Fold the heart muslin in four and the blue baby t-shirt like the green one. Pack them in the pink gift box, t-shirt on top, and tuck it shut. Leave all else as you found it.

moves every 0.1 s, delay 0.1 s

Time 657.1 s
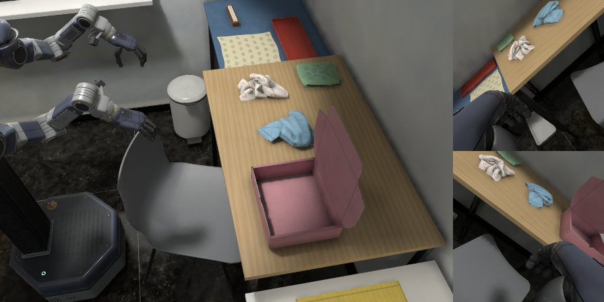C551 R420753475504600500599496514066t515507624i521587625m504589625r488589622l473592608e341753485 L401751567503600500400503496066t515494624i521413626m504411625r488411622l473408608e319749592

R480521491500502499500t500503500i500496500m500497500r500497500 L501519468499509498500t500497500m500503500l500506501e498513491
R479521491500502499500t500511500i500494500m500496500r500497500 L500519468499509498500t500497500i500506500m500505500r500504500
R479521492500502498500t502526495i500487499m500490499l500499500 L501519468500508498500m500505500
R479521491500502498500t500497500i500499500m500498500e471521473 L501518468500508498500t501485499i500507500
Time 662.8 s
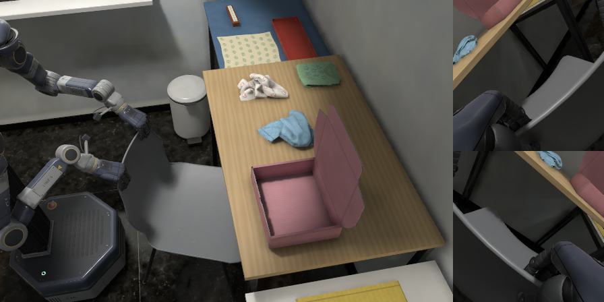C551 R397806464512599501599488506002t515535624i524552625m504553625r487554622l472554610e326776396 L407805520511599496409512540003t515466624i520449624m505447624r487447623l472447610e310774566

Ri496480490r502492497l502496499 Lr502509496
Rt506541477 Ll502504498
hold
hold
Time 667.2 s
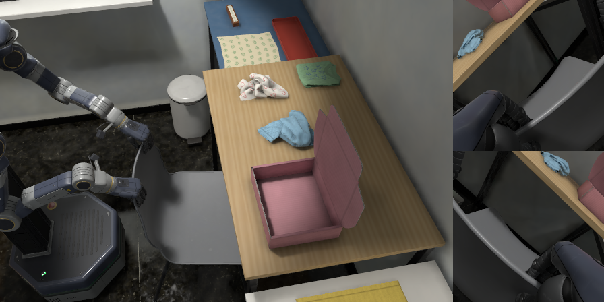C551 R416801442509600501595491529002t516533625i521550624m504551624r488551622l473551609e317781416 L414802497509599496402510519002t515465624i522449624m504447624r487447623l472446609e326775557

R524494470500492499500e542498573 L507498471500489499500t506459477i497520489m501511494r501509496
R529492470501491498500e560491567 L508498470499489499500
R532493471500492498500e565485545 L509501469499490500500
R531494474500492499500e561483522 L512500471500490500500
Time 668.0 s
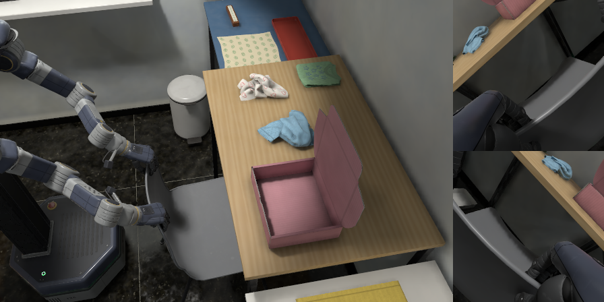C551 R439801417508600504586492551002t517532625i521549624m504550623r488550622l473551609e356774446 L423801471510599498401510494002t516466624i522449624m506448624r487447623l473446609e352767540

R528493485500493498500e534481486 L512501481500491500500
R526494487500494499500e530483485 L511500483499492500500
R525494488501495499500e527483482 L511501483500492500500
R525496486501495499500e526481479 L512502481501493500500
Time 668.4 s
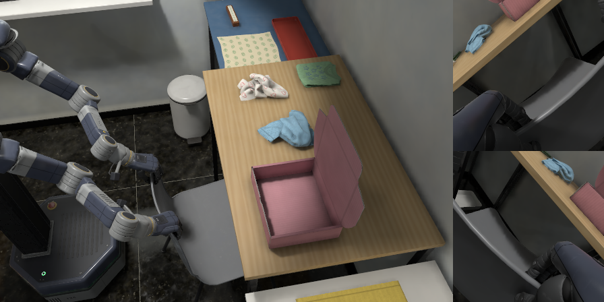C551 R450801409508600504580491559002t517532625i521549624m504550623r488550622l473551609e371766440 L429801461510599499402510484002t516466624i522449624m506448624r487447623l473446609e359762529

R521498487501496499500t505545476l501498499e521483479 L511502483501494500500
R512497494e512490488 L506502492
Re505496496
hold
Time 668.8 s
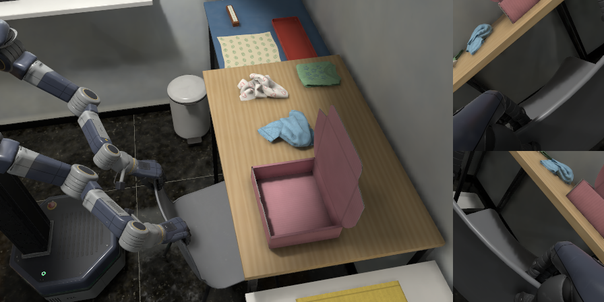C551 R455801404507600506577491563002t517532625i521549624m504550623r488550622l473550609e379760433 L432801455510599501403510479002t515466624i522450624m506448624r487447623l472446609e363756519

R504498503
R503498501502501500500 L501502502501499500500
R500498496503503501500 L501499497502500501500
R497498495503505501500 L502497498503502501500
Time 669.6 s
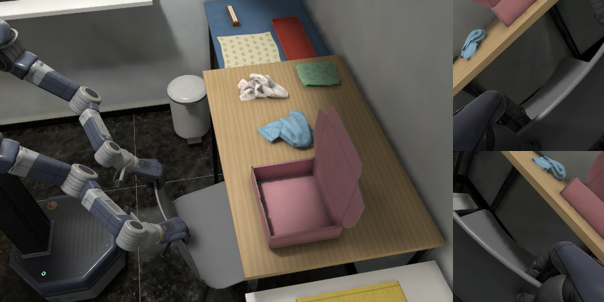C551 R455800405508599508582489557002t516533625i521549624m504551623r488552622l472553610e377762435 L433800457508600503401509487002t517468625i522450624m505450623r487450622l473449609e364756521

R494503533501508502500 L515501541501505499500
R496505535501508502500e480511524 L518504543502506499500t504455476i499517491m501506497e496505531
R498508536502508501500e477511524 L520507543502506500500
R500511538502508501500e475512522 L522508544501506500500
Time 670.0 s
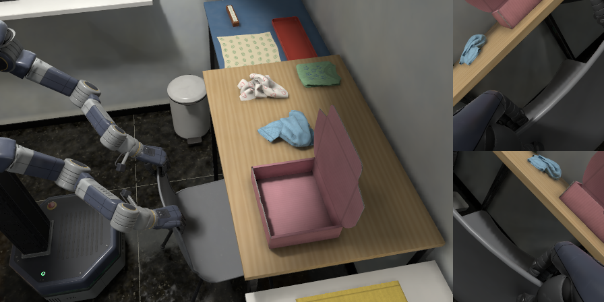C551 R451797416509599506587489547002t513532625i520549623m504551623r488552622l471553610e370766443 L435798469510600501400510499002t520469625i520452623m504451622r487451621l474448609e361759533

R501512540502508502500e474511520 L523508545501506500500
R501512541502508502500e475509519 L524509545501506500500
R503511541501508501500e476507517 L525509544501506499500
R504512542501508501500e477506515 L525510543501506499500
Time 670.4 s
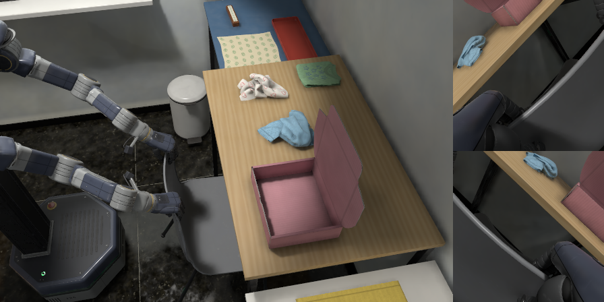C551 R450797429510599506593489536003t512531625i520550624m504549622r488550622l472552610e361769451 L442797484509600500401509511003t521469625i521451623m505451623r487451621l474448609e359760544

R506511541502508501500e480504514 L525510542501506500500
R507510540502507501500e483503513 L525511540501506500500
R509509539501507500500e486501512 L525512539501506500500
R510510537501507500500e488500512 L524513537501505500500
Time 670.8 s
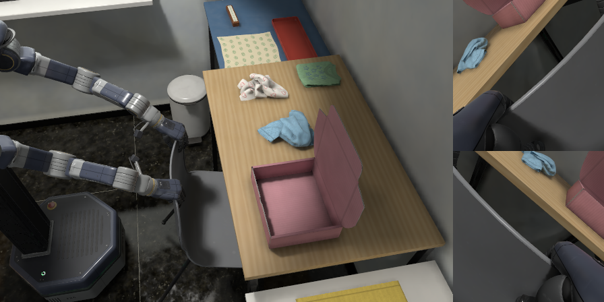C551 R451798442510599505596489524004t514530625i520550624m504548622r488548621l473550609e354770457 L450797498510599499403510522004t521468625i521450624m505449623r487450621l473448609e358758552

R510511536501506500500e490499511 L524513535501505500500
R512515535501505501500e491499510 L523516534502504501500
R513519534501504501500e492498509 L524517532502503501500
R514523534501504500500e491499508 L524521532501503501500
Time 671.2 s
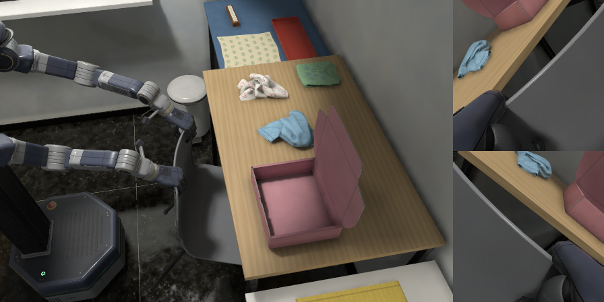C551 R452794453511599503598489514005t514527626i520548623m505546621r489545620l473549608e352768463 L457795509510599498406510532004t521468625i521450624m505449624r487450622l474447609e361754556

R506501500500500501500 L505507500500500501500
R507501501500500501500t507553474i499486492l501501500
hold
hold
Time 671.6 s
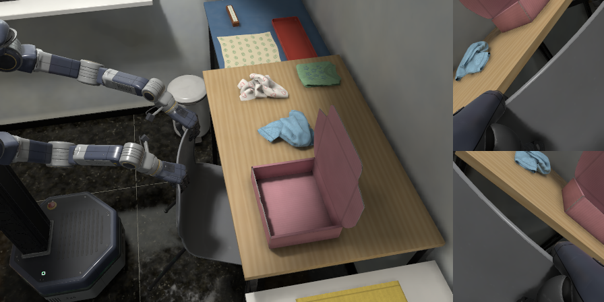C551 R454793454508600501599492510005t512527626i520548623m505547621r489546620l473549608e353766465 L460794509509600497406509534004t521468625i521450624m505449624r487449622l473447609e362752556

hold
R497503512501499497500 L494511505500498499500
R492505514 L489512506
R487506515 L484513507500498500500
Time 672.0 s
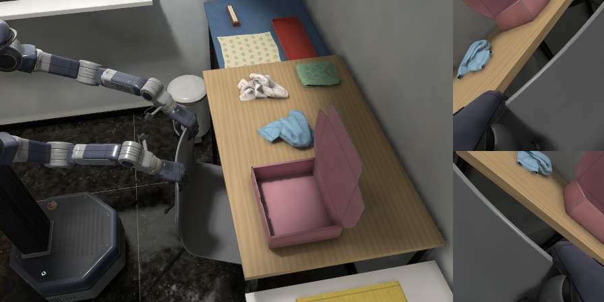C551 R452793455508600500599492511005t512527626i520548623m504547621r489546620l472550608e352767465 L457794510509599496406510533004t521468625i521449624m505448624r487449622l473447609e361753558

R484507516502498498500e475511495 L481514508
R481509517501498498500e472512493 L478516509
R479510517501498498500e471513490 L475516509500498501500
R478510517501498499500e471513487 L474517509499498501500
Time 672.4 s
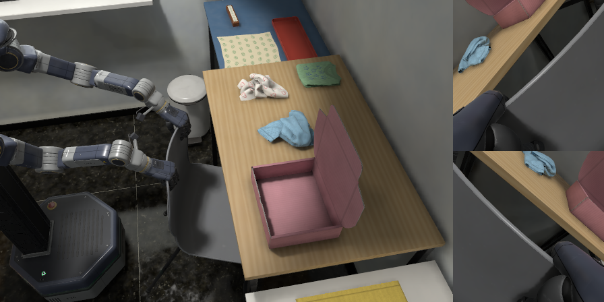C551 R443795457510600498599490512005t512527625i521549623m504547621r489546620l472550608e342771463 L448797513510599495406511532004t521467625i521449624m505448624r487449622l473447609e353758561

R478511517e471513483 L474516509498498501500
R477512517501498500500e471513479 L473516509
R476512517e472512475 L473516509499498501500
R477512517501498499500e474511470 L473516509498498501500
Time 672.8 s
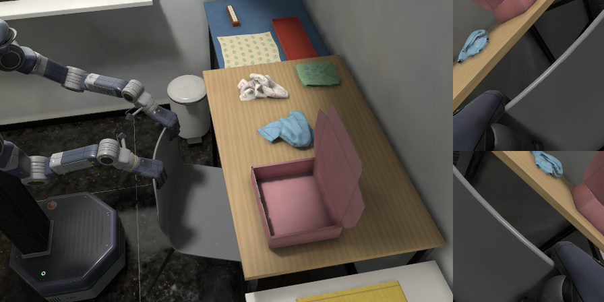C551 R432799461510599497599490513005t512527625i521549623m504547621r489545620l473550608e330777455 L437802516510599493405511531004t520467625i521449624m505448624r487449622l473447609e341766563

R477513516501498499500e478511465 L474516508
R478513515501498500500e483509461 L475516507
R480513514501497500500e489507457 L476515507498499501500
R482512513e496505454 L478514506498498501500
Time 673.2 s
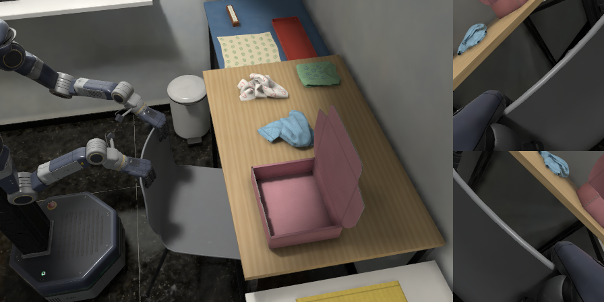C551 R420803465511599496598490515005t512527625i520548623m505547621r489545619l473550608e321781440 L425807520510599492405512529004t520467625i521449624m505448624r487449622l473447609e327773561

R484512512501498500500 L480513505e473511489
R487511511 L484512504499499501500e478508489
R490511510501498500500 L487510503498499501500e481507489
R495509508 L492507501
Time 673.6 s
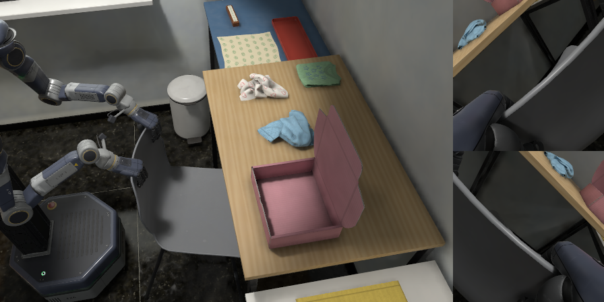C551 R413806467512599495598489516005t512527625i520548623m505546621r489545619l473550608e322782422 L417811522510599490405512528004t519467625i521450624m505448624r487449622l473448609e316777557

hold
Lt504456476m500509495l500501500
hold
R505506505 L502504498
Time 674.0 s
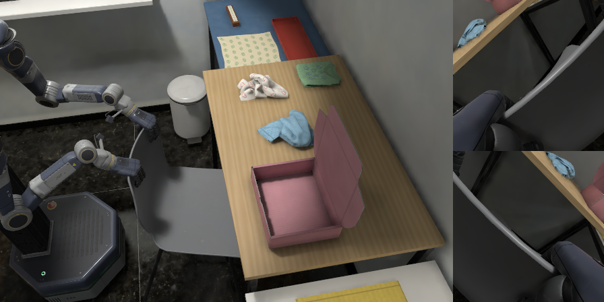C551 R411806467512599495598489517005t511527625i520548623m505546621r489544619l473550608e323782417 L416812522510599490405512528004t520468625i521450624m505448624r487449622l473448609e313778555

R508507498502497500500 L501504492499497501500
R512507490502495500500 L500504484499495501500
R516508483502493500500 L499505477499493501500
R518508480502492500500 L500504474499492501500
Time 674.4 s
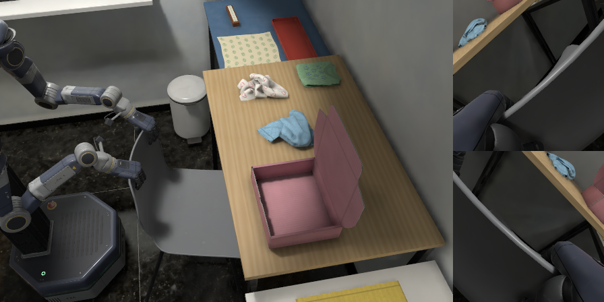C551 R412806463512599495597490520005t511527625i520548623m505546621r489544619l473550608e323782415 L415812518510599490404513524003t520468625i521450624m505448624r487449622l473448609e313779553

R520508477502491500500 L501504471499491501500
R521509476502490500500e501497488 L502505470499491501500
R523509475502490500500 L502505468499490501500
R523509478502490500500 L503505470500490501500
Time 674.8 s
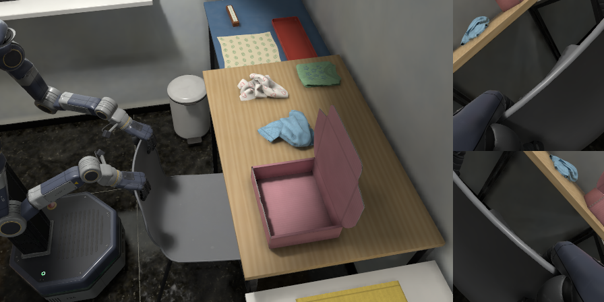C551 R419806450512599495594490532005t512527626i520548623m505546621r489544619l473550608e323781411 L415812505511599491402512513003t520468625i521450624m505448624r487449622l473448609e315780548

R517509489 L503504481499493501500
L503504495499497500500
hold
L502504503
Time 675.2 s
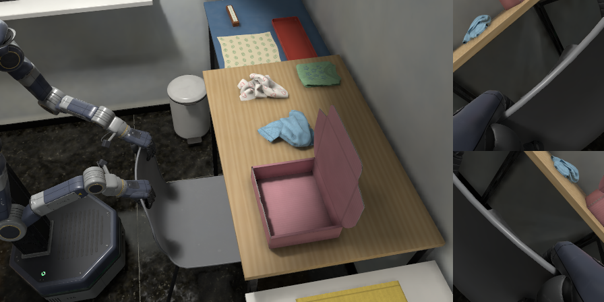C551 R423806444512599496592490537005t511527625i520548623m505546621r489544619l473550608e325780407 L415812498512599492401513507003t520467625i521450624m505449624r487449622l473448609e319780547

R507510507503498500500 L503504500500498501500
R515510495503494500500 L505504488500495501500
R523511484503491500500 L506505476500491501500
R527511479503490500500 L507505470499490501500
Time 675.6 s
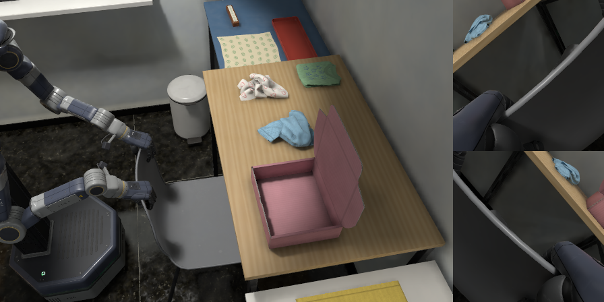C551 R425805440513599496590490541005t512526626i520548623m505545620r489544619l473550608e327779404 L416812494513599492401513503003t520467625i521450624m505448624r487449622l473448609e322779547

R528511481503490500500 L508505471499490501500
R527511485503491500500 L508505475500491501500
R525511489503491500500 L508505478500491501500t505456476l499502499e529491489
R522511492503492500500 L509504482500492501500
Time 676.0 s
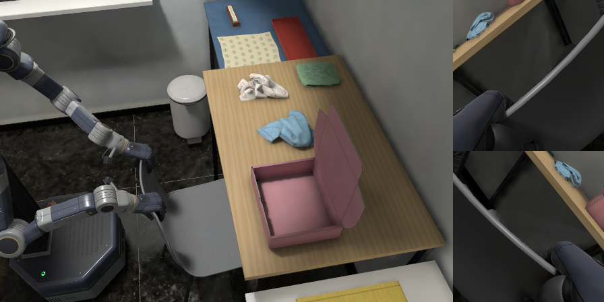C551 R435805429513599497585490552005t511526626i520547623m505545620r489544619l473550608e336772390 L419812481513599494401513491003t520467625i521450624m505448624r487449622l473448609e334776543

R519511496503493501500e518480478 L507504486500493501500
R513511502e513483482 L505504493
Re506494494
hold
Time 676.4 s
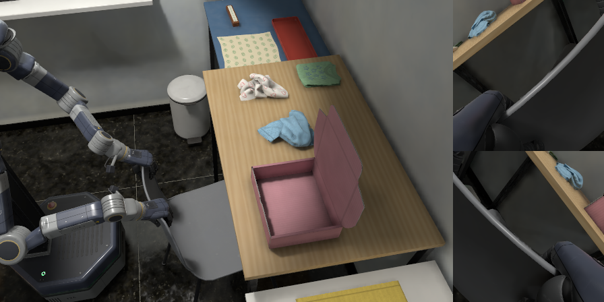C551 R440805423514599497581491557005t512526626i520547623m505545620r489544619l473550608e343764380 L421812475513599494402512485003t521467625i521450624m505448624r487449622l472449609e343773539

Ll502501500
L502504505
R504512512 L501504506 B500499500
R503512514 L500504508 B501497500
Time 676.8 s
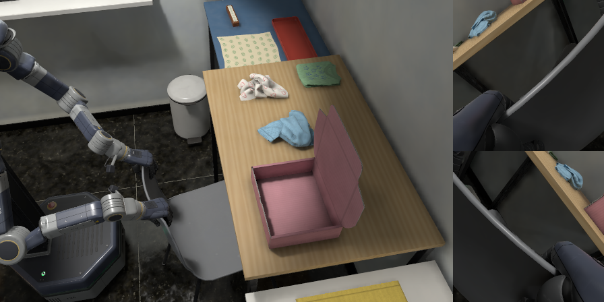C551 R440805424514599497581490557005t512526626i520547623m505545620r489544619l473550608e343763380 L421812475513599494402512485003t521467625i521450624m505448624r487449622l473448609e343773539

R501513517 L499505510 B502494500
R500513518 L498504512 B502491500
R500513520 L498504514 B503489500
R499513522 L497504515 B504488500
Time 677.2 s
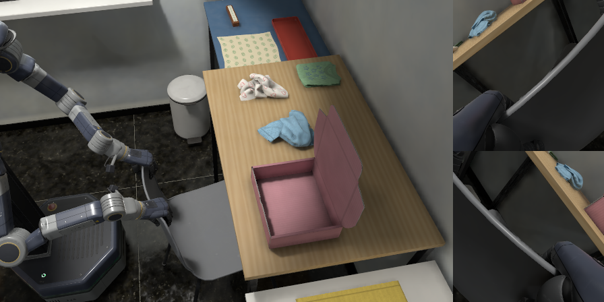C551 R440805424514599497581490557005t512526626i520547623m505545620r489544619l473550608e343764378 L420812475514599494402513485003t521467625i521449624m505448624r487449622l473448609e341774538

R498513523 L496504517 B504487500
R498513525 L495504518 B504486501
R497513525 L495504518 B504486501
R497513524 L495504518 B504486500
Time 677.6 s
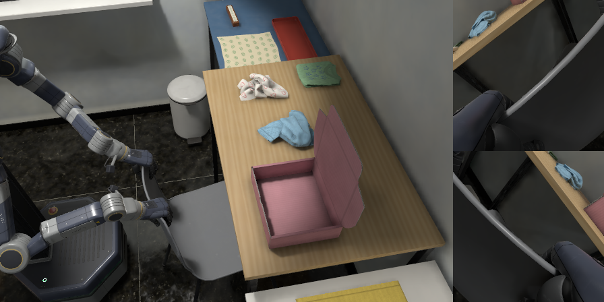C551 R440804424514599497581490557005t511526626i520547623m505545620r489544619l473550608e345766375 L421812475514599494402513485003t521467625i521449624m505448624r487449622l473448609e338776535

R498513524 L495504518 B504486500
R498513523 L496504517 B504487500
R499513522 L497504516 B504488500
R500513520 L497504514 B503490500
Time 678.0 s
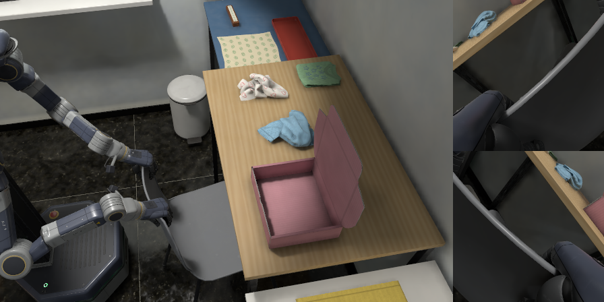C551 R440805423514599497581490557005t511526626i520547623m505545620r489544619l473550608e347768372 L421812475514599494402513485003t521467625i521449624m505448624r487449622l473448609e334779530

R501513518 L498504512 B502492501
R501513516 L499504510 B502495501
R502513514 L500504508 B501497500
R504514513
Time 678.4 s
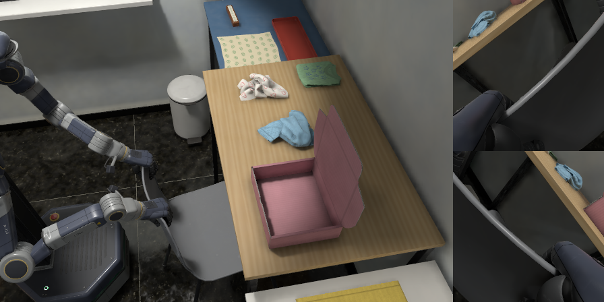C551 R440804423514599497581490557005t511526626i520547622m505545620r489544619l473550608e348769370 L421812475514599494402513485003t521467625i521449624m505448624r487449622l473448609e331780526

L501504505
hold
R504514510
hold
hold
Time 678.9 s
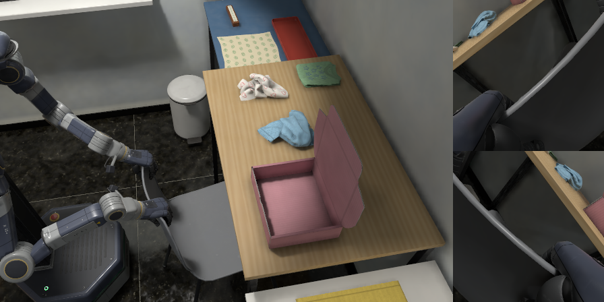C551 R440804424514599496581490557005t511526626i520547622m505545620r489544619l473550608e348769370 L421812475514599494402513485003t521467625i521449624m505448624r487449622l473448609e330780526

R504497489500500501500 L503498490499500500500
R506499476500501502500 L505495478498501501500
R512505466504500502500t507548475i498482490m500496498 L509495467500500501500r502508496
R513510461507500503500t507547476i498480489m500494497r500498499 L511498461503499502500
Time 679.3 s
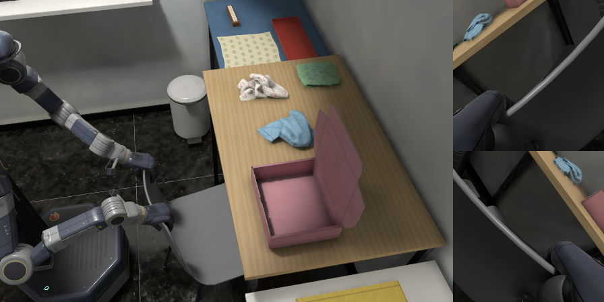C551 R442805417512599495582493557004t513529625i521550624m504548622r489546620l473550608e348768367 L423811469512599493402511487003t521467625i521449624m505448624r487449622l473449609e335779526

R515513458508500503500e504491490 L513500458504499502500
R516513460507500502500e507492493 L514500459505499502500
R515506463507500502500 L514494461505499502500
R514498467506500501500 L513487465504499502500
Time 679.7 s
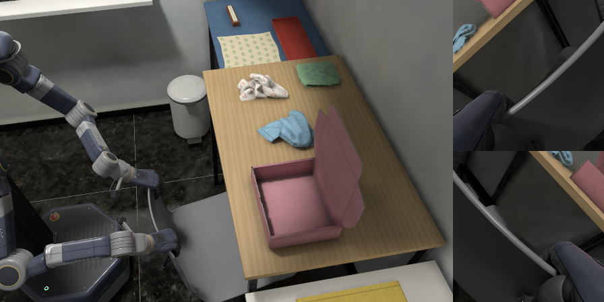C551 R448812397507600505583492555004t514529625i521550624m503547622r488546620l473550608e348763362 L429812450509600501401509488003t521467625i521449624m505448624r488449622l473448609e356771517

R511491480505502500500 L512482478503501501500
R505492493504505501500t505546477m502493496r501496498 L514482493502504500500
R500495504503507502500 L518482507502505499500
R499496509503507501500 L518484512501506499500
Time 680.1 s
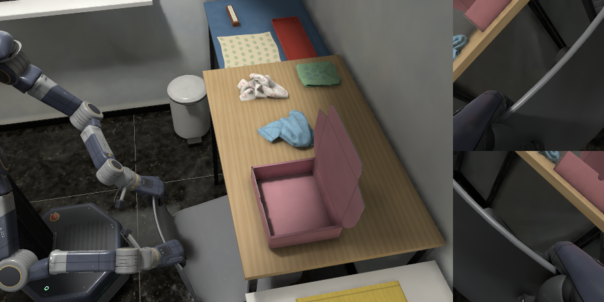C551 R453810391506599511585489551004t513531625i521551624m503549623r488548621l473550608e352760360 L434808444506600507400506493003t521467625i521449624m505449624r488450621l474449609e365763508

R498496507503505500500 L513487509500504499500r501505497l499500500
R497497503i498478487m501491494r501494497
hold
hold
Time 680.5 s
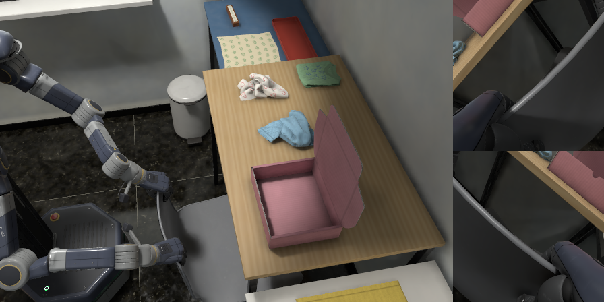C551 R453810393506599513588488546004t513531625i521551624m503549622r488548621l473550608e351761361 L438806447505600508400505498003t521467625i521449624m505449624r488450621l473449609e367762510

Rt505544477m503490494
R496497501 L501492500 B501500500
R494497501 L499492500e504496501 B503500500
R492497500 L497492499 B506500500
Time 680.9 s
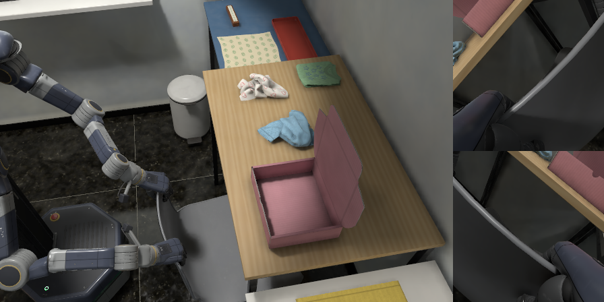C551 R453810393506599513588488546004t512531625i520552624m502549622r488548621l473550609e351761361 L437807446505600508400506498003t521467625i521449624m505449624r488450621l473449609e367762510

R489497499 L495492499 B508500500
R487497499 L492492498i498520489r500504498l500501500 B510500500
R485497499 L491492498 B512500501
R484497498t504544478i499477487m503489493 L490492497 B514500501
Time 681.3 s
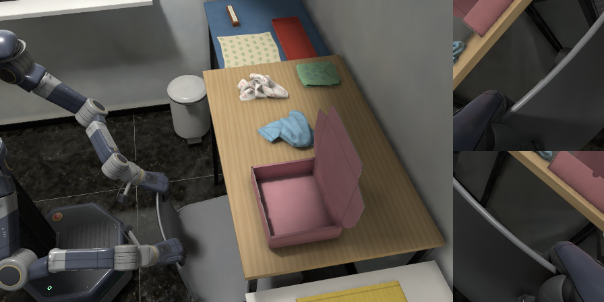C551 R453810393506599513588488546004t512531625i520552624m502549622r488548621l473550609e351762361 L437807446506600508400506498003t521467625i521449624m505449624r487450621l473450609e369763511

R483497498 L488492497 B514500501
R482497497 L487492497 B515500500
R482497498 L487492497500500498500 B515500500
R482497498500501500500 L488492497 B515500501
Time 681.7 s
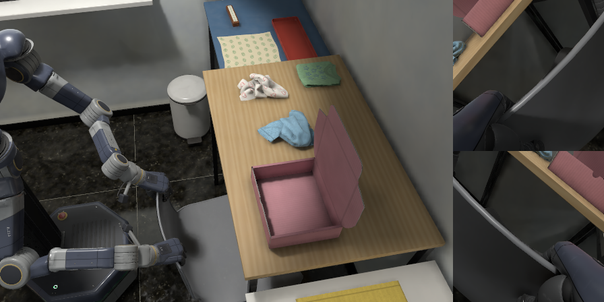C551 R453810393506599513588488546004t512531625i520551624m504549622r488548621l473550609e351764363 L437806446506600508400506498003t521467625i521449624m505449624r487450621l473450609e373765513

R482497498 L487493497 B515500501
R483497498 L488493498 B515500501
R485497498 L490492498 B513500500
R486497498r501493496l500500501 L491493498 B511500500
